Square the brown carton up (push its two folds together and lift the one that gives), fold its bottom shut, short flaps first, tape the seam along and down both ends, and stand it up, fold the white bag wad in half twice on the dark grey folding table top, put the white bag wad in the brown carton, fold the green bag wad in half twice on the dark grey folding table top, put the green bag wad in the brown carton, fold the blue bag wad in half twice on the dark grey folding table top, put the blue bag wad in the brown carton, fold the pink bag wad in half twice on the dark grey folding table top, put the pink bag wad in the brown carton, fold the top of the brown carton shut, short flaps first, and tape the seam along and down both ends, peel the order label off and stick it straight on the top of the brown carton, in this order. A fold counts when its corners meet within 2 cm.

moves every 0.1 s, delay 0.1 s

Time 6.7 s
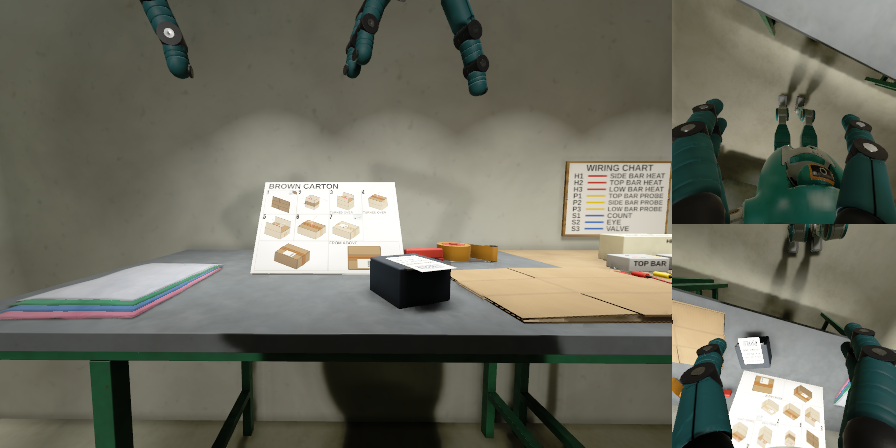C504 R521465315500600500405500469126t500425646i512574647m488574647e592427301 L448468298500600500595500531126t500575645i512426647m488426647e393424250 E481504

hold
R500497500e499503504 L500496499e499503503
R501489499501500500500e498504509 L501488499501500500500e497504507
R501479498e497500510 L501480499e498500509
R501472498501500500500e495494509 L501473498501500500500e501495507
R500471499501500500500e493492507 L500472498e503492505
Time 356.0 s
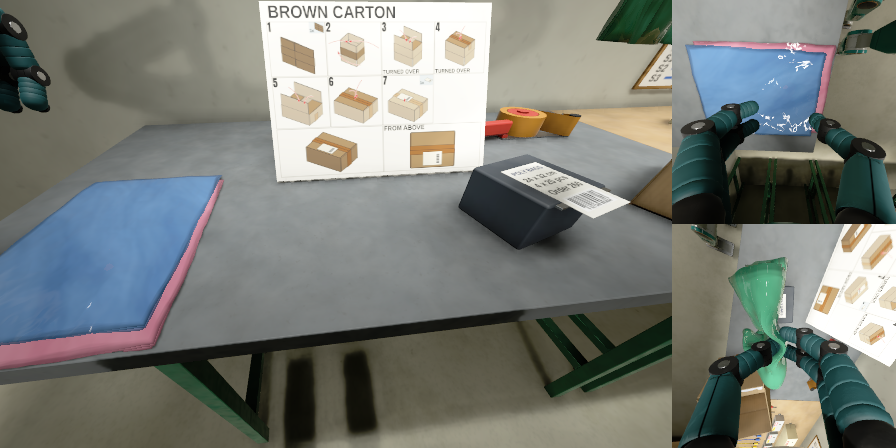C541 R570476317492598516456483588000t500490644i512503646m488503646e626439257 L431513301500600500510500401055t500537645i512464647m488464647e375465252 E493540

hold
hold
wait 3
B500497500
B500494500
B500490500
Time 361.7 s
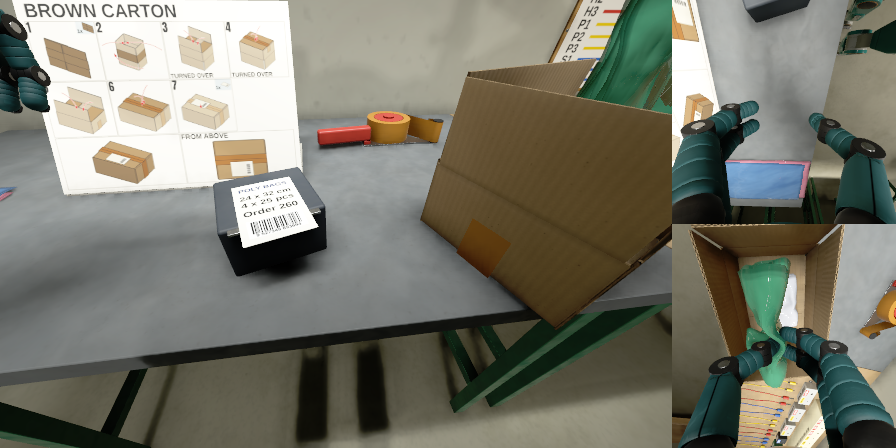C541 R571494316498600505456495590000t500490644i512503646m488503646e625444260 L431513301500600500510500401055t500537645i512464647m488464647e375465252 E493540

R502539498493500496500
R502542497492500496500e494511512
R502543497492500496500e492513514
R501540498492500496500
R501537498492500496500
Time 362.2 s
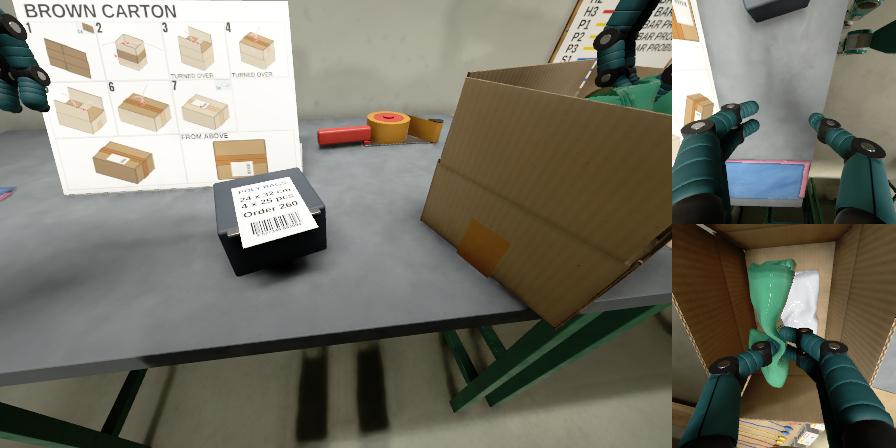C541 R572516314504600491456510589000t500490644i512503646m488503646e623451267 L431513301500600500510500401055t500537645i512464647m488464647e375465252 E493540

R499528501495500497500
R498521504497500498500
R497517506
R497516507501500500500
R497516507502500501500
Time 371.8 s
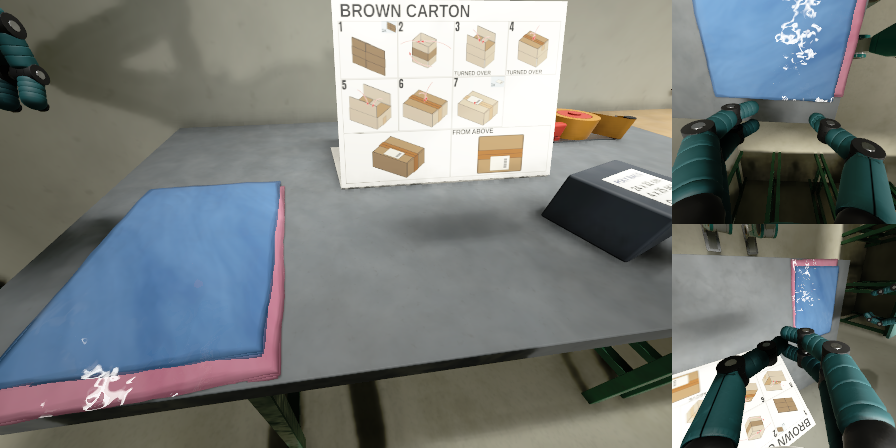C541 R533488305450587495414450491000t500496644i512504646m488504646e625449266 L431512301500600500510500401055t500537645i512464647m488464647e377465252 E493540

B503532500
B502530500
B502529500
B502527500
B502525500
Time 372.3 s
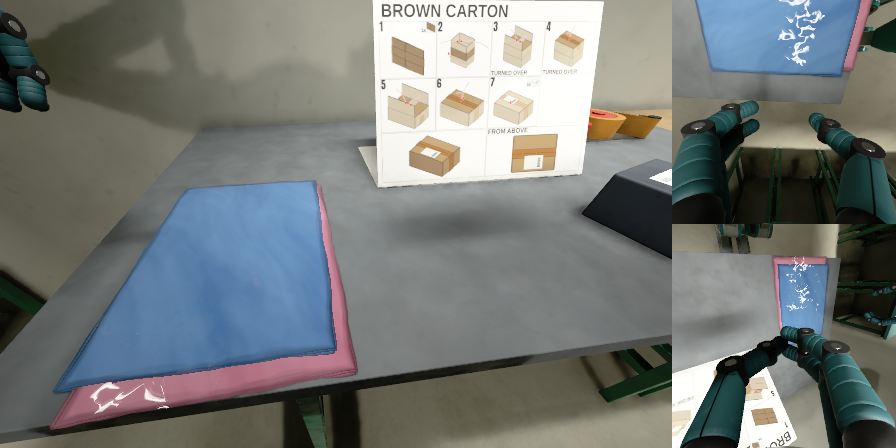C541 R533488305450587495414450491000t500496644i512504646m488504646e625449266 L431512301500600500510500401055t500537645i512464647m488464647e377465252 E493540

B502523500
B502522500
B502520500
B501518500
B501516500
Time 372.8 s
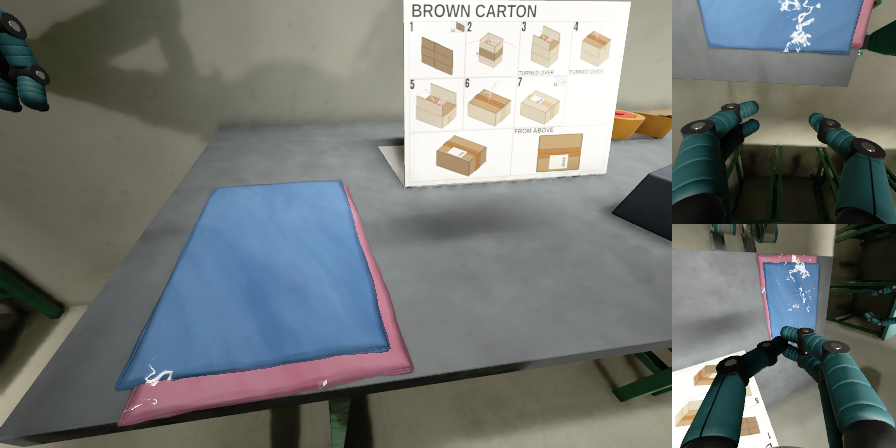C541 R533488305450587495414450491000t500496644i512504646m488504646e624449266 L431512301500600500510500401055t500537645i512464647m488464647e376465252 E493540

B501513500
B501511500
B501509500
B501507499
B500505500
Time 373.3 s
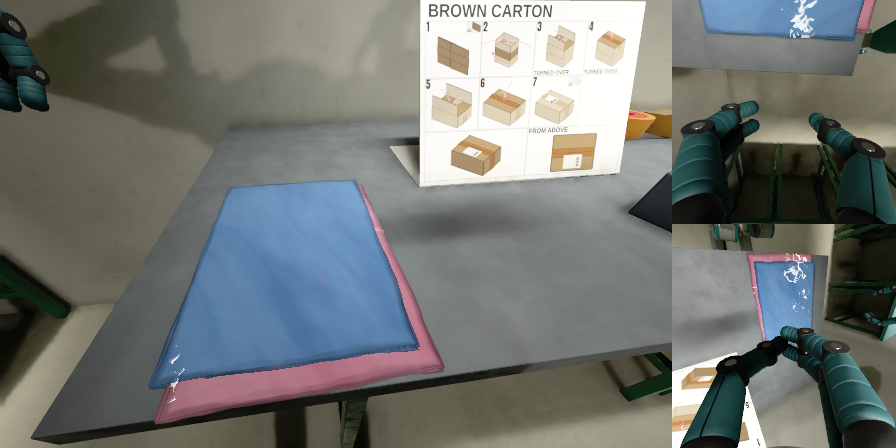C541 R533488305450587495414450491000t500496644i512504646m488504646e623449266 L431512301500600500510500401055t500537645i512464647m488464647e376465252 E493540

hold
hold
hold
hold
hold
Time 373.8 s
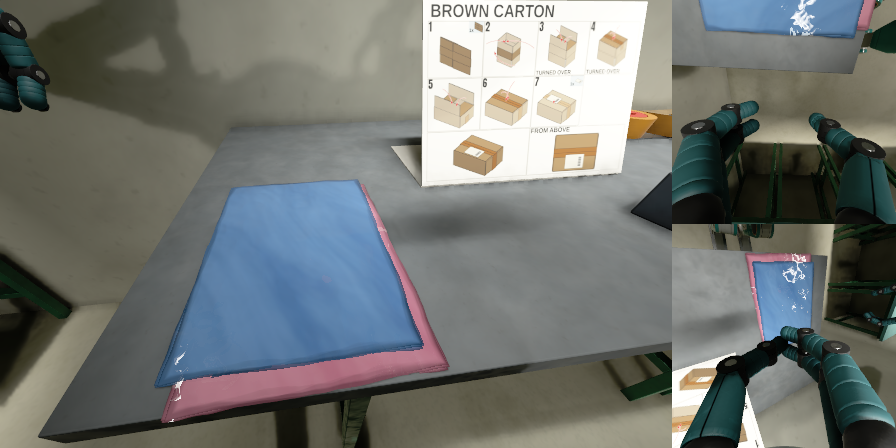C541 R533488305450587495414450491000t500496644i512504646m488504646e623449266 L431512301500600500510500401055t500537645i512464647m488464647e375465252 E493540

hold
hold
hold
R500504501e499505503 L500504500
R500513502498500500500e500523509 L500513500498500500500e499517505
R499523501e501539515 L500523500e497531509
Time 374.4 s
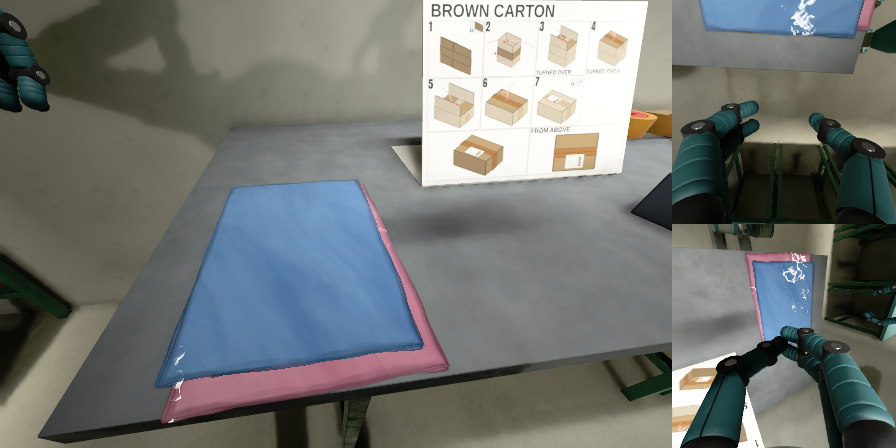C541 R533488305450587495414450491000t500496644i512504646m488504646e623450266 L431513301500600500510500401055t500537645i512464647m488464647e375465252 E493540

R500528501499500499500e502546516 L500528501498500500500e495538510
R500527500e501546514 L500527500e495537509
R500519499e501537510 L500519500501500500500e495530507
R500516499e500534509 L500516500e496527506
R500515499e500532509 L500514500501500500500e497525505
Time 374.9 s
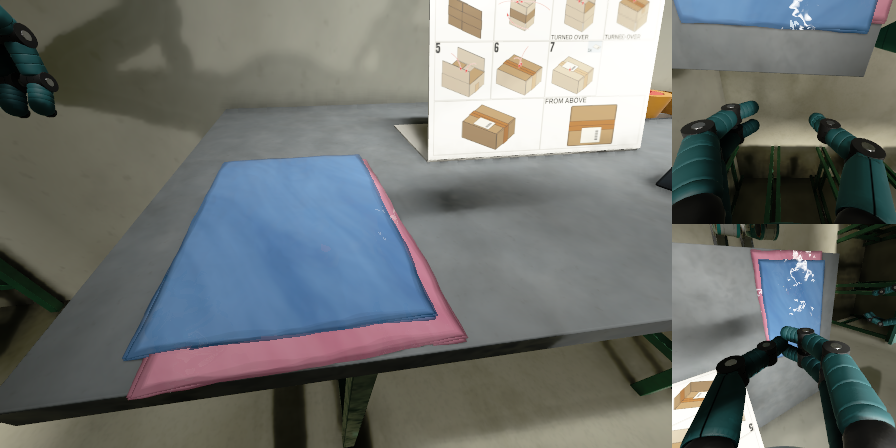C541 R533488307451587493413450492000t500496644i512504646m488504646e624458274 L431513302500600498510498401055t500537645i512464647m488464647e373470258 E493540

R499514499501500500500e499531508 L500513500501500500500e497523505
R500511499e497531510 L500510500501500500500e498522506
R500503499501500500500e496525509 L500503500501500500500e499515505
Re498512505 L500498500501500500500
hold
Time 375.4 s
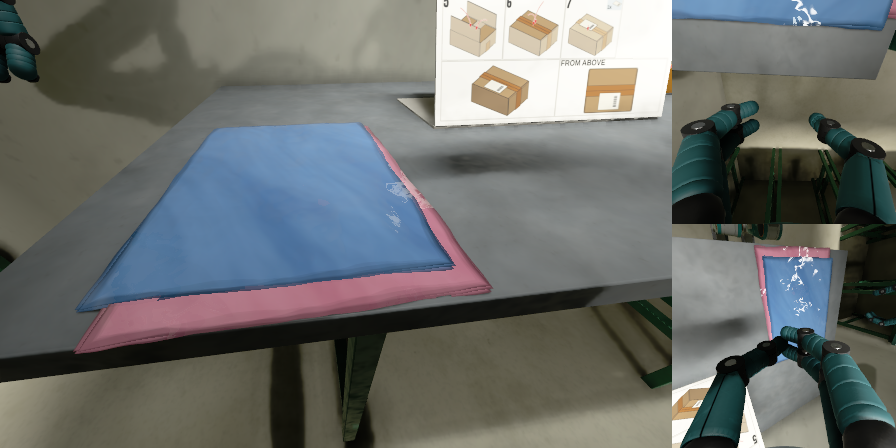C541 R533481308451587495414450492000t500496644i512504646m488504646e622462281 L430506304500600500510500401055t500537645i512464647m488464647e372469263 E493540

R500501500500499500500
hold
R499502499 L502502501500500500500
R489511491497500500500 L517503510507500501500e507493511
R477523480495500500500 L536504522514500502500e515487524
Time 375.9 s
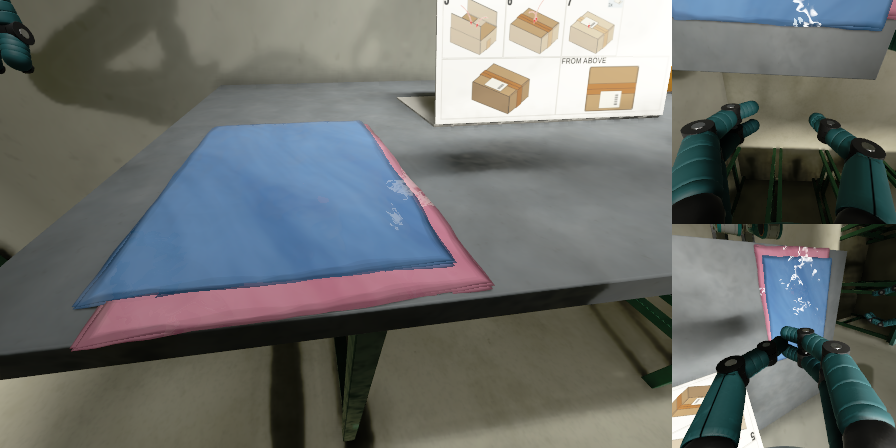C541 R532481308451587495414450491000t500496644i512504646m488504646e622462281 L431505304500600500510500401055t500537645i512464647m488464647e372469263 E493540

R471528475494500500500 L547504529518500503500e525496535
R470529473493500500500 L549505530519500503500
R470529473493500500500 L549505529520499502500
R470529473493500500500 L549505528520499502500
R470529473493500500500 L549505528520500502500
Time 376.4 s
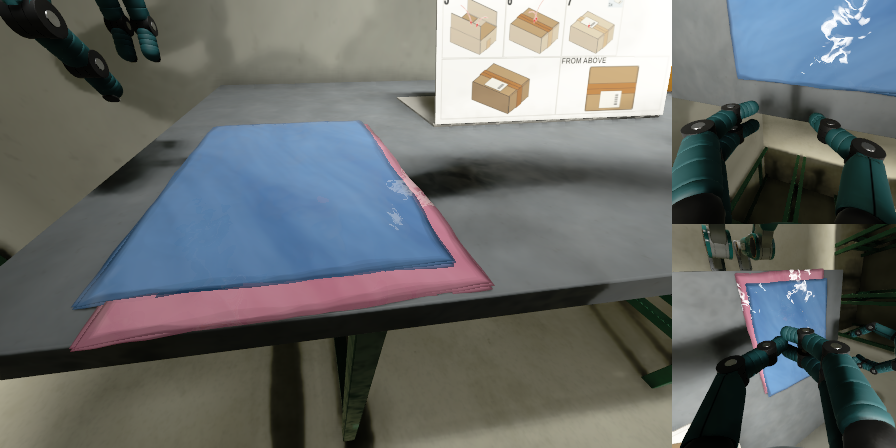C541 R517495295451586485413450496000t500496644i512504646m488504646e615471289 L454508318496595531510531406055t500537645i512464647m488464647e386469280 E493540

R470528473493500500500 L549505529520500502500
R470528473493500500500 L549505530520500502500
R470529473493500500500 L547506529519500503500e546507521
R470529473493500500500 L532504519514500502500e531503513
R471528474493500500500 L513501507
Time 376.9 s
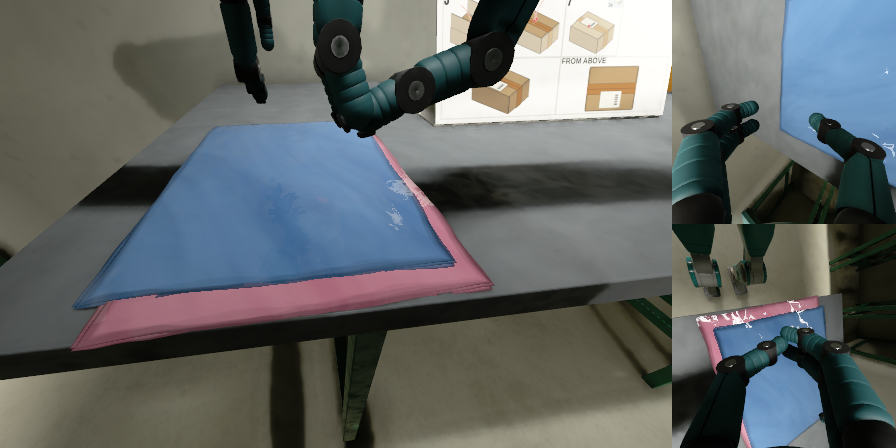C541 R501510280452583473413451503000t500496644i512504646m488504646e600485297 L481510334492578562509563423055t500537645i512464647m488464647e411475294 E493540

R480519483
R492507493
hold
hold
R500500501499500500500
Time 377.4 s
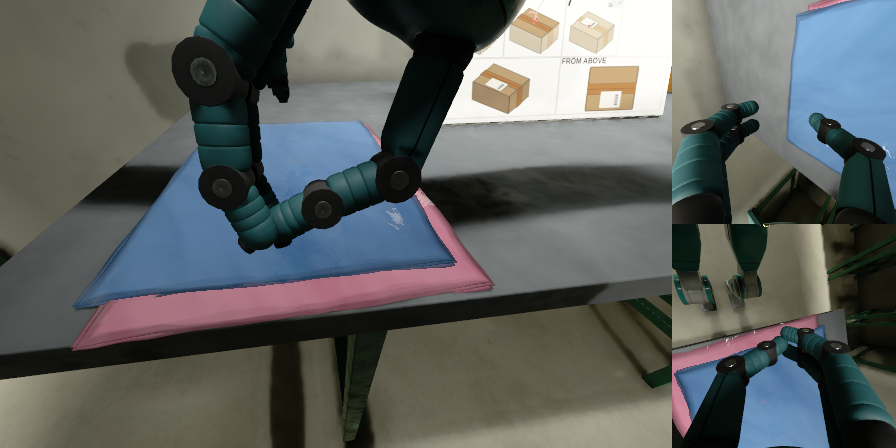C541 R492518272452582468413451506000t500496644i512504646m488504646e591493299 L484510336492574566508567426055t500537645i512464647m488464647e414475295 E493540

hold
R500505499500500501500 L500506500
R501519497502501502500 L500519499
R502528497503501503500 L501528498
R501524498 L501526498
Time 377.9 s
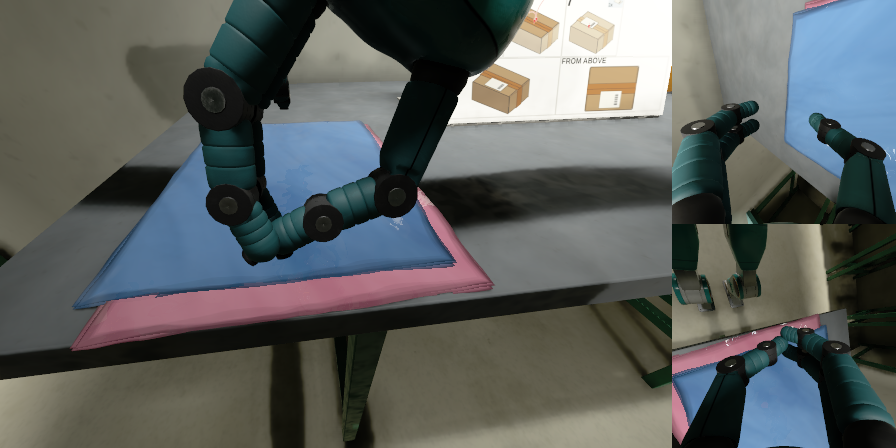C541 R492522272450581469414450506000t500496644i512504646m488504646e593495297 L484514336492574566509567426055t500537645i512464647m488464647e414477295 E493540

R500517499501500501500 L501519498
R500513500 L500513499
R500510500 L499510500
Rt500507497i500494497m500493497
R501506500t500515492i500487493m500486493
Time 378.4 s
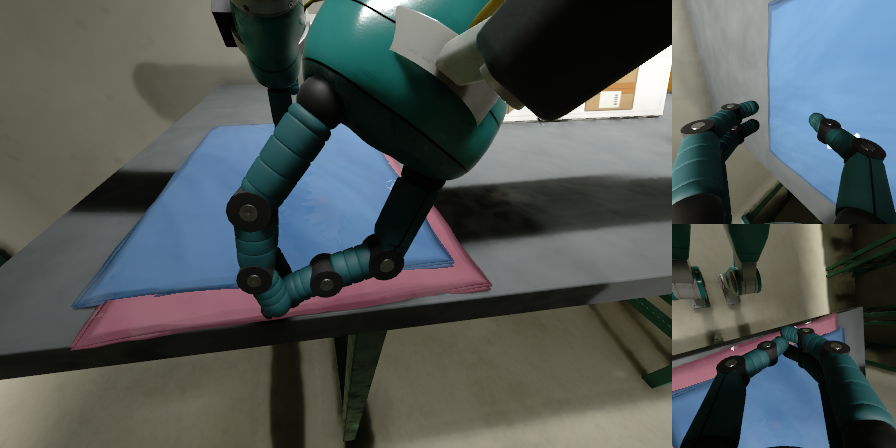C541 R492530271448580471415447505000t500497644i512504646m488505646e596500293 L484523335492574566509567426055t500536645i512464647m488464647e414483293 E493540

Rt500521487i500482490m500481490
Lt500502500
Lt500503501
Rt500516489
Rt500516489 Lt500504501
L500503501
L499504503
L498504509t500505500
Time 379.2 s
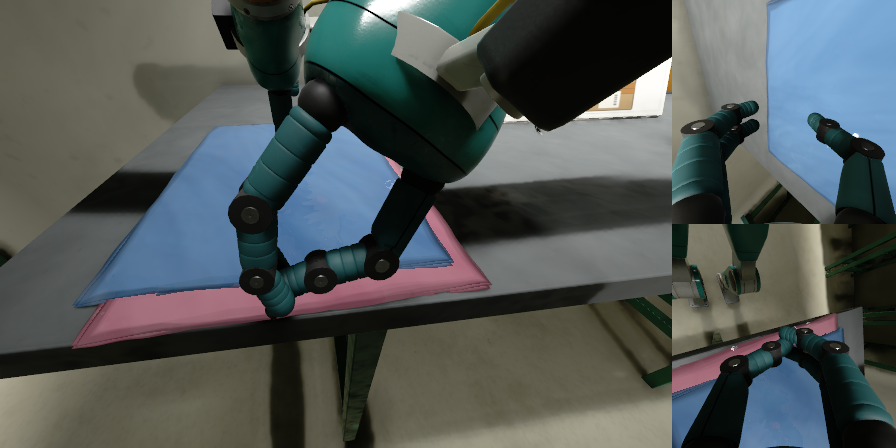C541 R492530271447580471416446505000t500501642i512503645m488505645e596500293 L484523335492574566509567426054t500535645i512464647m488464647e414483294 E493540

L497504515e498495500
L496504520t500506501
L496504523
L495504525
L494506528
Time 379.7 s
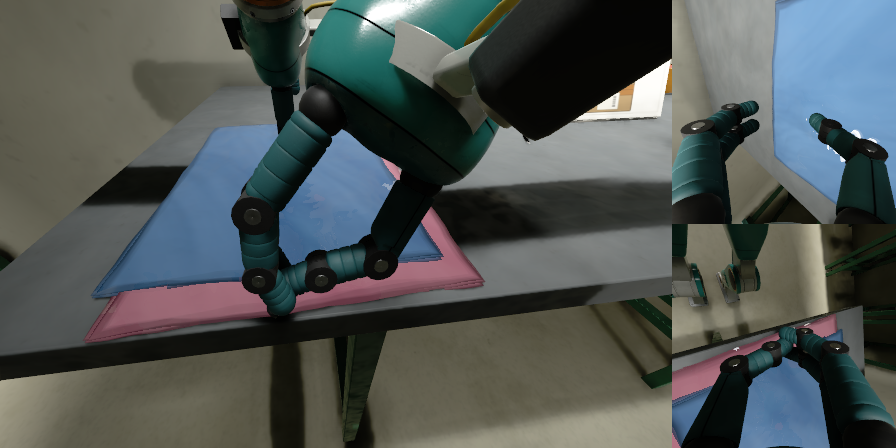C541 R492531272447580472416446505000t500501642i512503645m488504645e596500293 L484524342493575565509566425056t500538645i512464647m488464647e414482294 E493540

L493507529
L494506527t500502502
L493507530t500500502
R500505498t500513491i500486492m500485493 L495506526t500502501e502498502
R500505498499500499500t500510494i500489495m500488495 L496504523t500505501
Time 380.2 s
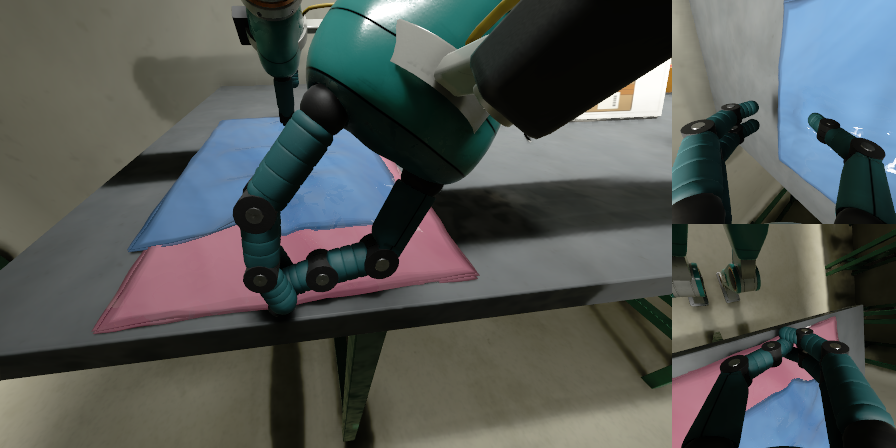C541 R492530272448580472416447505000t500502642i512503645m488504645e596500292 L482524354492575565509566425053t500535646i512464647m488464647e415481294 E493540

Rt500506497i500492497m500491497 L496504523t500506501
Rt500503499i500495498m500494499 L496503523t500507501
Rt500499501i500498499m500497500 L496503523t500508501
Ri500498499m500497500 L496504523
L496504523t500508501
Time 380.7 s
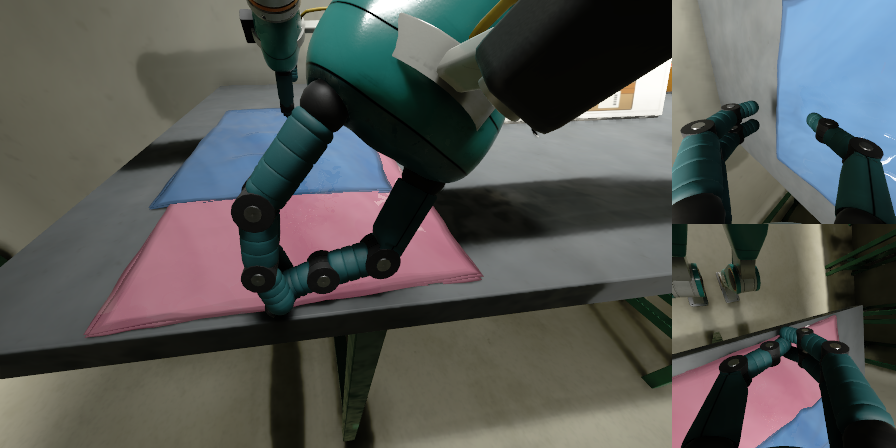C541 R492530272447580472416446505000t500499643i512503646m488504645e596500293 L481524367492575566509567426053t500534646i512464647m488464647e418479296 E493540

L496504523t500509501
L497504523e509497503
L496505523t500509500e510496503
L496505523t500509500
L496505523t500509500
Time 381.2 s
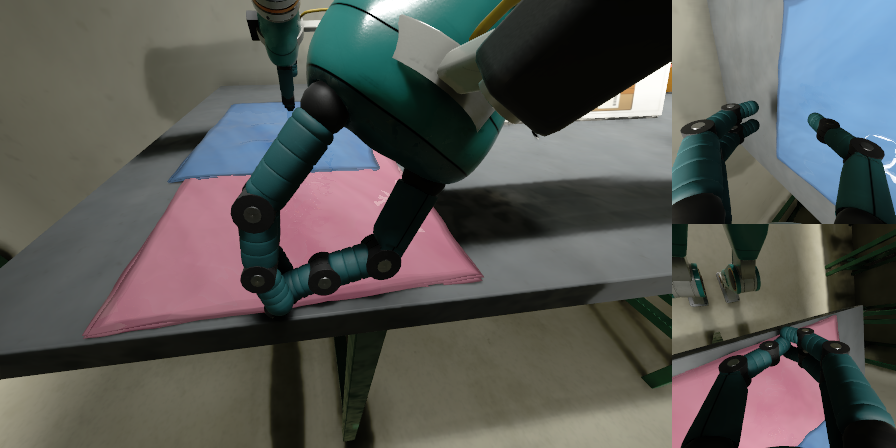C541 R492530272447580472416446505000t500499643i512504646m488505645e596500293 L480524377492575566509567426054t500536646i512464647m488464647e423477297 E493540

R502500500t500499500i500499499m500498500 L495501519t500509501
R506486501t500487502i500510501m500509501 L495489508
R509473508499503498500t500472503i500519501m500523501 L493480498498500500500
R510472524499511495500t500468502i500524501m500529501 L491479491494500499500t500501500
R510477538498518491500t500476500i500523500m500523500 L489486486489500499500t500495500
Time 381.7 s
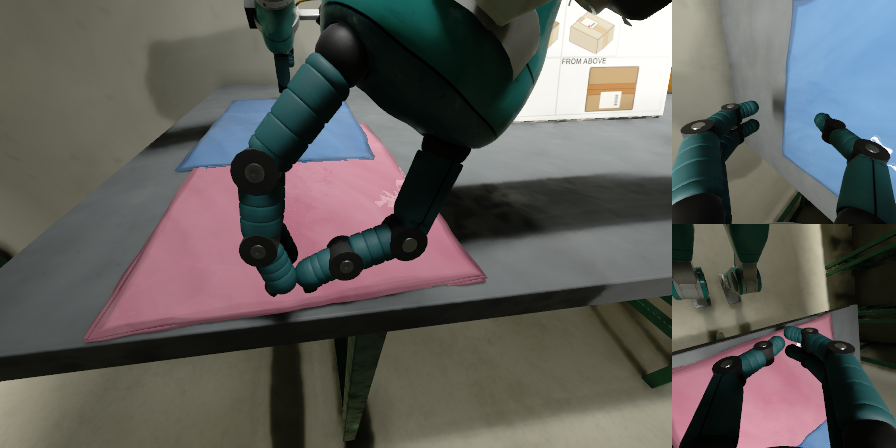C541 R494526272448581472415447506000t500492644i512508646m488508646e598496294 L477521385492575566509566426062t500543646i512464647m488464647e425474298 E493540

R510482549497523489500i500517499 L486494483486500498500t500493499
R509485555497526488500i500510500 L485497482484500498500
R509486557497526488500 L484498481483500498500
R509486556498526488500m500501500 L485497481483500497500t500499500
R509486556498526488500 L485497481483500497500e495491500
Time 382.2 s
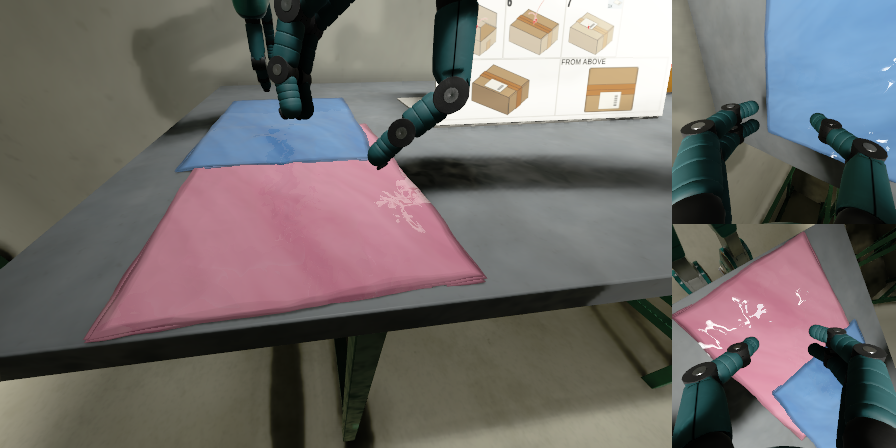C541 R500516296455588486416464541055t500463645i512535647m488535647e598483299 L471515376494588547510547412056t500538645i512464647m488464647e419470298 E493540

R509486556498526488500 L485498481483500498500e496491500
R508487557498526488500 L485498482483500498500
R506491554498525488500 L485499481483499498500
R502496549499522490500 L485498481483499498500
R499501544499520491500 L487499484485500498500
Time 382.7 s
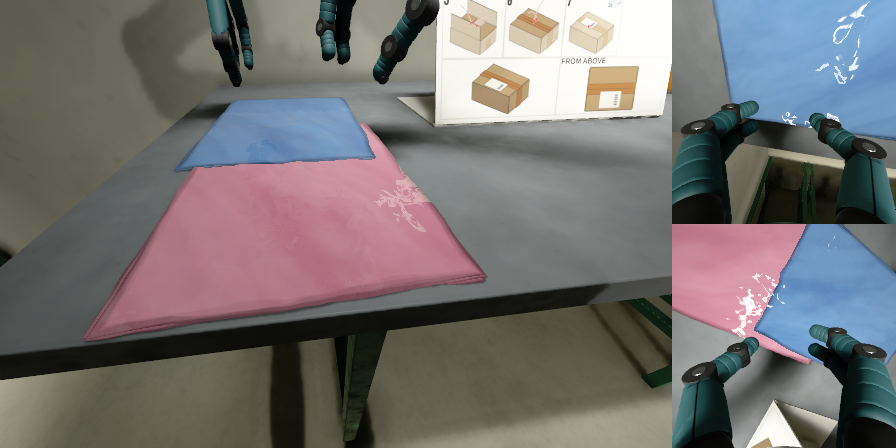C541 R506508330475597499443486581055t500463645i512536647m488535647e589472306 L461514364499599514511514402056t500537645i512464647m488464647e417466297 E493540

R496506541499518492500 L494499492
R494509538499516492500
R493511537499515492500
R492511538500515493500
R492512538500515493500
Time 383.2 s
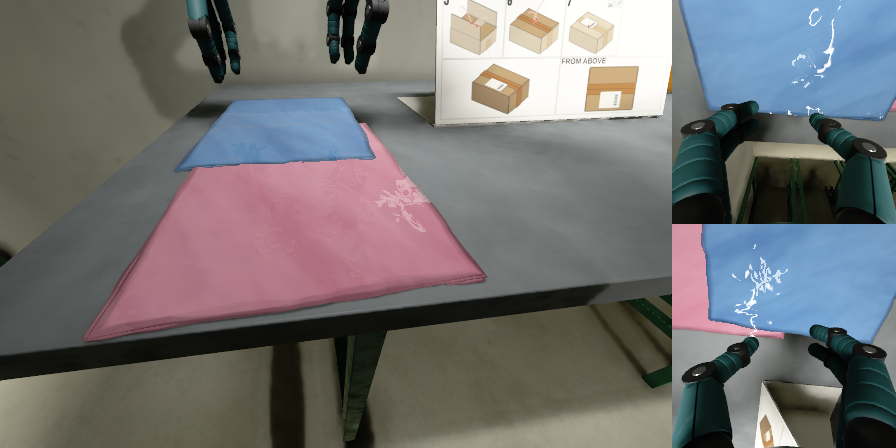C541 R505511352491600501472497596055t500463645i512536647m488535647e572468312 L458513360500600501511501401056t500537645i512464647m488464647e417466298 E493540

R493510531500513494500
R496506516
R499502505501501499500 L500500499
hold
L500500500499500500500
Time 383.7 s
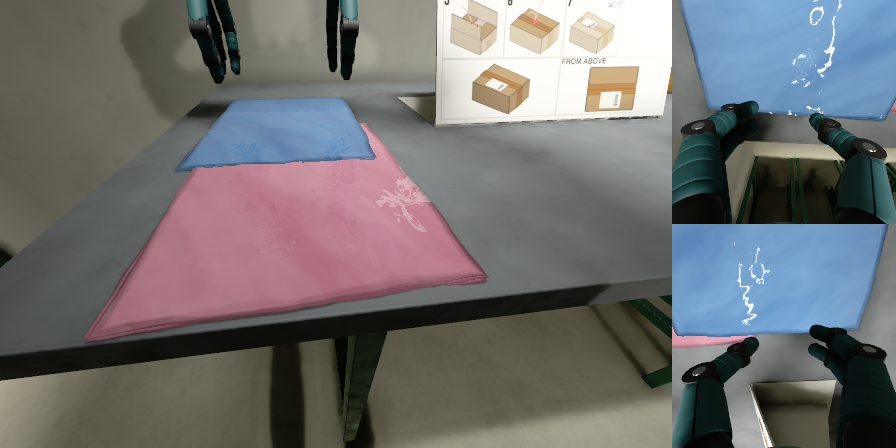C541 R503515365500600501489499599055t500463645i512536647m488535647e557466313 L458513360500600501511501401056t500537645i512464647m488464647e417466298 E493540

hold
hold
hold
hold
R500501500
hold
